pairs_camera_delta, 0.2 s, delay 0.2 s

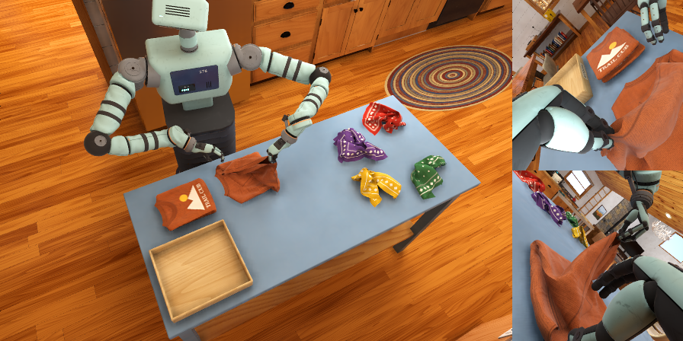R -171 -49 1461, 42 60 68, 87 -7 -48, 50, tips 13 8 104, 18 70 105, 3 71 105. L 69 -44 1358, -4 57 82, 80 -47 36, 0, tips 12 -35 105, 19 -42 106, 4 -38 104. Base. Camera 2098, 3 -57 -82

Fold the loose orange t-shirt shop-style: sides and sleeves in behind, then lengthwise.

R: position x=+0 y=+0 z=+0 grip=+1 thumb thumb_x=+0 thumb_y=+0 thumb_z=+0 middle middle_x=+0 middle_y=+0 middle_z=+0 | L: position x=-8 y=-20 z=-23 rotation rx=-2.0 ry=-2.7 rz=+0.0 grip=+1 thumb thumb_x=+3 thumb_y=-23 thumb_z=-10 index index_x=-3 index_y=+15 index_z=-7 middle middle_x=+1 middle_y=+4 middle_z=-2 | base forward=+0 left=+0 turn_left=+0.0
